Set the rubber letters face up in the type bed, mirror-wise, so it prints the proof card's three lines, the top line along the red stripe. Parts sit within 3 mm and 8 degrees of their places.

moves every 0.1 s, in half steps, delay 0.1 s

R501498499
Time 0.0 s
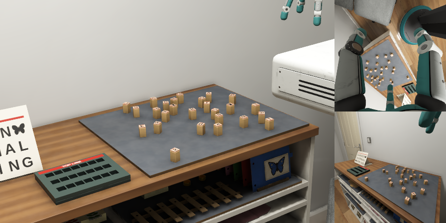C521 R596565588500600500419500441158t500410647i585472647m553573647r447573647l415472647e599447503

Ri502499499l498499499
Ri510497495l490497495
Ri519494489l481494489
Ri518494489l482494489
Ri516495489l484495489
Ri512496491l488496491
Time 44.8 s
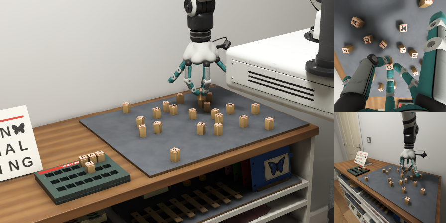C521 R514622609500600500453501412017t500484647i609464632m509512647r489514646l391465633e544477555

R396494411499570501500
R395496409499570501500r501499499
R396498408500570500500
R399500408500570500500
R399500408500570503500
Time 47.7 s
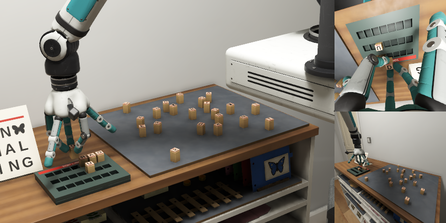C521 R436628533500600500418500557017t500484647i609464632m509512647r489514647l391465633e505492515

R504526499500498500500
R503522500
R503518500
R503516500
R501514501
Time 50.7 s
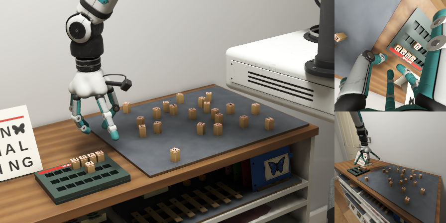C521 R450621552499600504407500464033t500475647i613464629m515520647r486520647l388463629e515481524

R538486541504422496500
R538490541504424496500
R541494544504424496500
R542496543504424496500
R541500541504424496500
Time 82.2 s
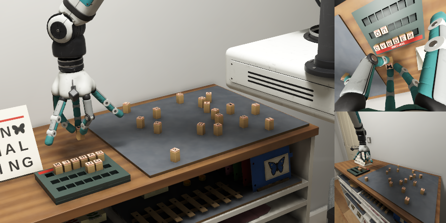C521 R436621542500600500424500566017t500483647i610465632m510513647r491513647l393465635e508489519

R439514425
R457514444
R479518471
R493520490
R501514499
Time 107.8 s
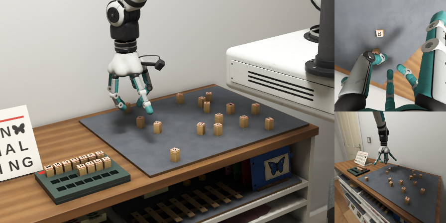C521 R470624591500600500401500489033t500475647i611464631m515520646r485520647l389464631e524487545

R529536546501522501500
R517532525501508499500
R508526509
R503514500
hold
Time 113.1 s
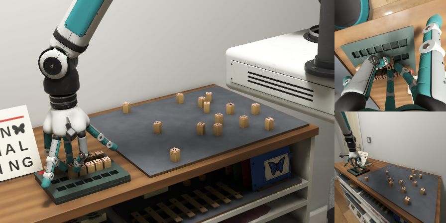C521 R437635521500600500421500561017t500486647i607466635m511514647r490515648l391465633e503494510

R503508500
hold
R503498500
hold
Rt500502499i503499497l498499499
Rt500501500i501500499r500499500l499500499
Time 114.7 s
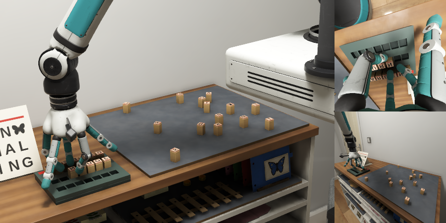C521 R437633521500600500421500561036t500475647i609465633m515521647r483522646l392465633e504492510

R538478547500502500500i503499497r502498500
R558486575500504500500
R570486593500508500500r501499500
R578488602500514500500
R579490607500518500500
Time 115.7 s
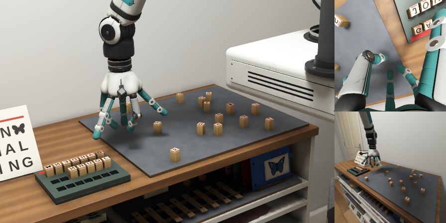C521 R467627565500600500435500576034t500475647i612464629m514520646r485520646l391465633e519482534

R578496608501520499500
R579496607501520499500
R579498607501520499500l496499496
R582500607501520499500
R581500605500520500500
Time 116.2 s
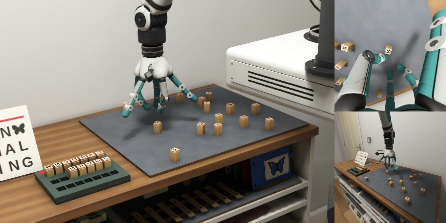C521 R490627598500600499452500588034t500475647i612464629m514520646r485520646l392465633e533484553

R582500604501520501500l498499498
R584500603503520500500
R586500603501518499500
R585502601501516499500
R581502594501512499500l496499496
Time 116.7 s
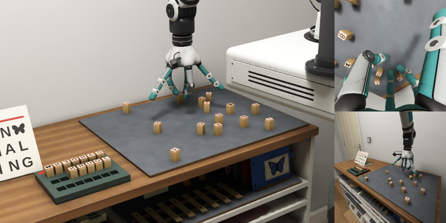C521 R511627626500600499469500595034t500475647i612464629m514520646r485520646l392465634e546491566

R574504584
R560506565500502500500
R545508546
R524512524
R510518507
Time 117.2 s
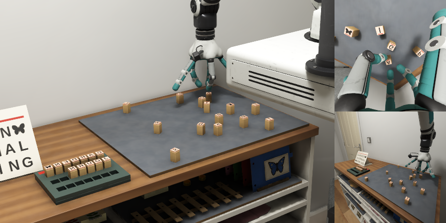C521 R527629645500600499473501596034t500475647i612464629m514520646r485520646l392465634e554499574

R500512500
hold
hold
R501498499
R501500499t500502500m499499500r501499500l495498495
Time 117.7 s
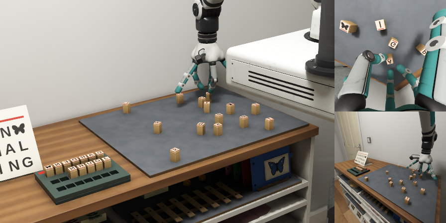C521 R527632645500600500473500596034t500475647i612464629m514520646r485520646l392465634e553501574

R501510499t500505500m498496500r503496500
R502518496503498500500
R502522496t500505500m497496500r503496500
R501518499t500505500m497496500r503496500
R501510499t500505500m497496500r503496500
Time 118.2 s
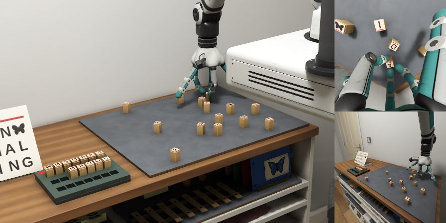C521 R527636645500600501472499596022t500482647i612464629m511516647r489516647l391465633e553503575

R501502499t500505500m497496500r503496500
Rt500505500m497496500r503496500
Rt500501499m499499499r501499499l497499497
Ri498500501
Ri498501502l498499498
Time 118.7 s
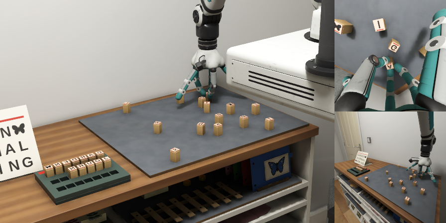C521 R527637645500600501472499596017t500484647i612464630m510514647r490514647l391465633e553503575

Ri498501502
hold
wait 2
R500498497
hold
hold
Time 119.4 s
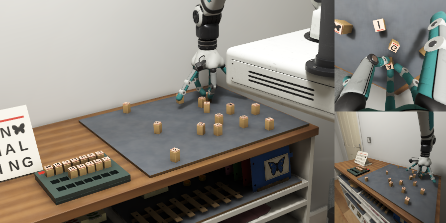C521 R527637645500600501472499596018t500484647i610464632m510514647r490514647l391465633e553503575

hold
R501476499
R501456499
R499450496
R493458487
R472468466
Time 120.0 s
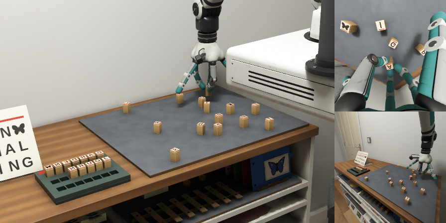C521 R527629644500600501472499596018t500484647i610464632m510514647r490514647l391465633e553497572

R451478441500498500500
R433482418500494500500i499500501r500498499
R422482403500490500500
R416484397500486500500
R417486395499482501500
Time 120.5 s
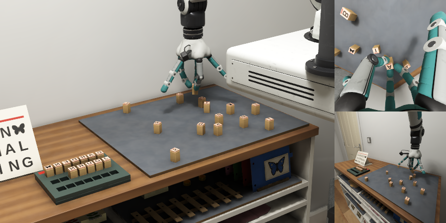C521 R513624628500600501468499595018t500484647i610464632m510514646r489514647l391465633e546488564

R418490396497478500500i500500499
R418492396497478500500i501500499r501499500
R418494396499478501500
R421494393499478501500
R421496393499478501500i499500501r502499499
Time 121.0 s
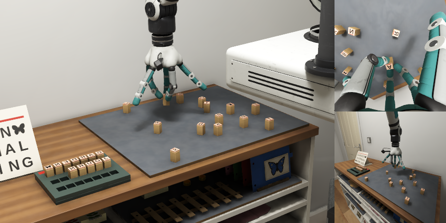C521 R490622600500600501451499587018t500484647i610464632m510514646r489514647l391465633e534481550

R421498393499480501500
R422498395500480500500
R422498395500478500500
R422500395499478501500
R424500394499478501500
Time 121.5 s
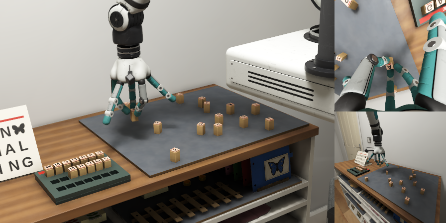C521 R469622571501600501435500576018t500484647i609465633m510514646r490514647l391465633e522479535

R424500394499478501500
R424502391499480501500
R424504391499482501500
R424502394499484501500
R430502401499488501500
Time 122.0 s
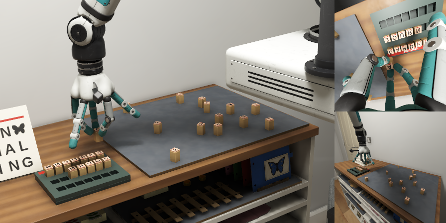C521 R446623539500600501421500561018t500484647i609465633m510514646r490514647l391464633e510484517

R437504408
R451506426
R464506446
R483512472
R496518490
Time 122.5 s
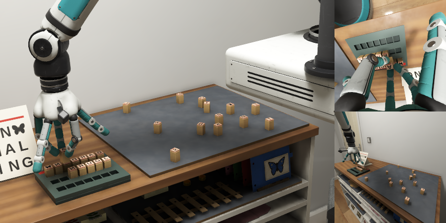C521 R432625519500600500418500558018t500484647i609465633m510514646r490514647l391464633e504491508

R501512499
hold
R503498500
hold
hold
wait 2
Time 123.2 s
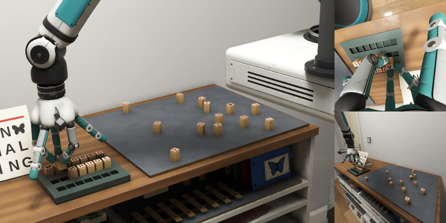C521 R431627518500600500418500558018t500484647i609465633m510514646r490514647l391464633e504492508

R504498502
hold
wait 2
R504510499500502500500
R504522499500504500500
R504528499500504500500
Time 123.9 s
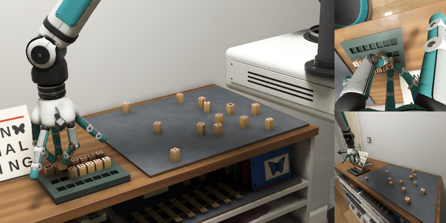C521 R432628519500600500419500558018t500484647i609465633m510514646r490514647l391464633e503493508

R503522500
R504520499
R504516499
R501514499
R501512499
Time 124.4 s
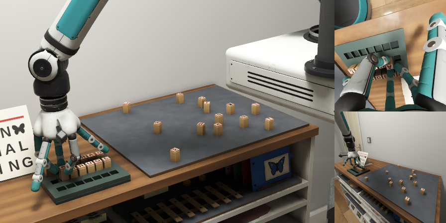C521 R432635518500600500420500560018t500484647i609465633m510514646r490514647l391464633e501498508

R503508500
hold
hold
hold
hold
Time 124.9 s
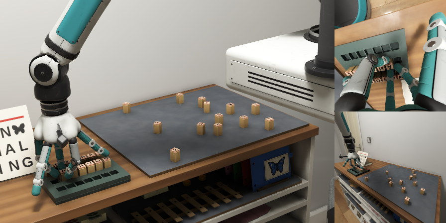C521 R432637518500600500420500560017t500484647i609465633m510513646r490514646l391464633e501499508

Rt500501500l498500499
Rl499500499
R503496500t500499500m500501500r500501500l501500500
Rm501501500r499501500l501500500
R501496499r499501500l502500502
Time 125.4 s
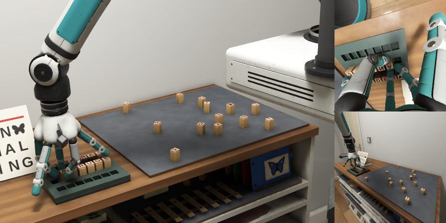C521 R432637518500600500420500560018t500483647i609465633m510514646r490514646l392465633e501498508

R501496499t500499500m501502500r499502500
R503492500t500497500m502503500r497504500l502501502
R503486500t500493500i501500499m504506500r495507500l498500498
R503474500i502499498m503505500r496505500l496499496
R505468506i503499497l495498495
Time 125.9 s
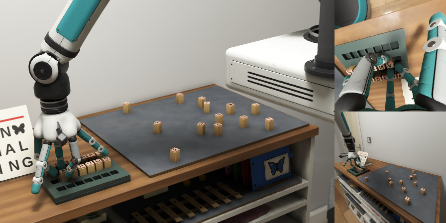C521 R432635518500600500420500560025t500479647i609465633m512517646r488517646l393465635e501498508

R511472530500502500500l496499497
R517480560500506500500
R524484594501518499500i501500499l499500499
R530482619503532497500i501500499
R534482629504540499500
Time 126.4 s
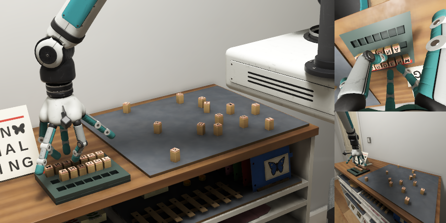C521 R435630531500600500424500565033t500475647i612464630m514520646r485520646l388464629e504493514

R536484630506544500500
R536484630507546499500
R536484630507546499500
R536484630506546500500
R536484630506546500500
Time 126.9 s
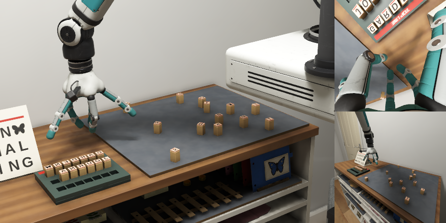C521 R444625569502600504459497591033t500475647i613464629m514520646r485520646l388464629e511494534

R537486632506546500500
R538488630508544500500
R540494629508542500500
R543500626507538502500
R543508621504526502500
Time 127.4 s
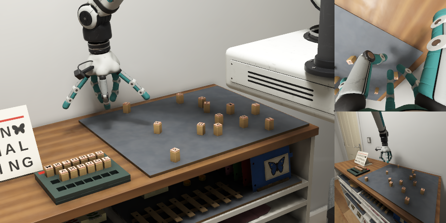C521 R453623605504600508499492600034t500475647i613464629m514520646r485520646l388464629e517503549

R541514609503512500500
R533520586
R526524561
R516524532501500501500
R507522510
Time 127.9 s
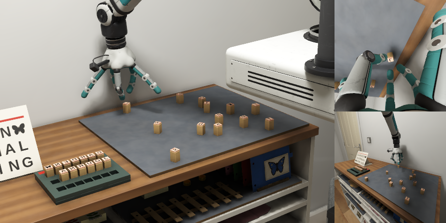C521 R461628629505599509508491599034t500475647i613464629m514520646r485520646l388464629e521517559

R503514500
hold
hold
hold
R503510497t500503499m500499500r500499500
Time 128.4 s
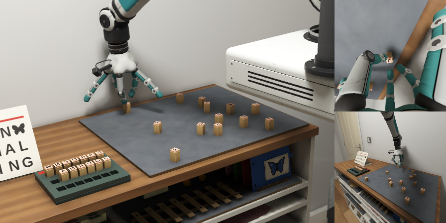C521 R461631629505599509508490599034t500475647i613464629m514520646r485520646l388464629e521519559

R503522497500498500500t500506499m498496500r502497500
R504528499t500505500
R503522500t500504500m497496500r503497500
R504512499t500504500m497496500r503497500
Rt500505500m497496500r503497500
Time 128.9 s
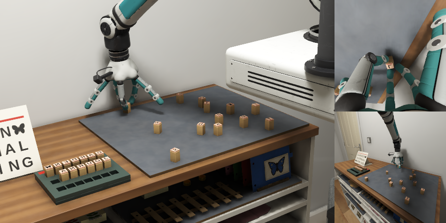C521 R461637629505599509507491599023t500482646i613464629m512516647r488517646l388464629e520523560

Rm497496500r502496500
Rt500505500m497496500r502496500
Rt500501500m499499500r500499500
Rt500501499i499500501m499500499l501500501
R501496499i498501502l502500502
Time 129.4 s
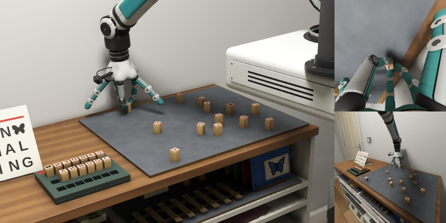C521 R461637629505599509507490599018t500485647i613464629m510513647r489515647l388464629e520523560

R501478499r501499499l502501502
R501458499i498501502l502501502
R500450494m500499500
R498456483l501500501
R485468457i499500501
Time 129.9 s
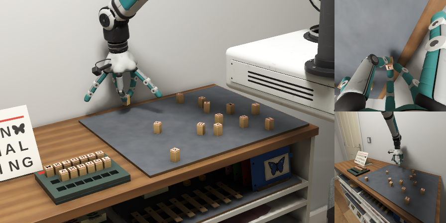C521 R461628627505599509507490599018t500485647i610465631m510513647r489515647l390464632e521515558

R470476427
R460482398500496500500
R455482381500490500500
R456484372497476500500
R457486371496462498500
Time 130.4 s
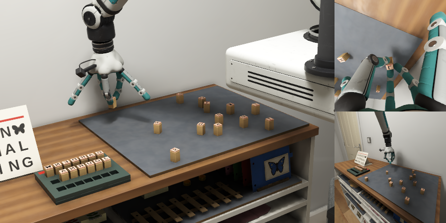C521 R450624600504599510498490600018t500485647i610465632m510513647r489515647l390464632e515501545

R460488371496454498500
R463490371496452501500
R464492370496452501500m499500499
R467494370497452500500
R469496368497452500500
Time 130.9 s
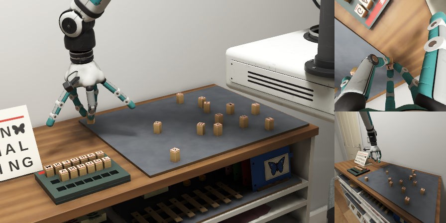C521 R441622569501600508460493591018t500485647i610465632m510513647r489515647l390464632e511493532

R469498368497452500500
R470500367497452500500
R470502370499454501500
R471506377499462501500
R472508387499470501500
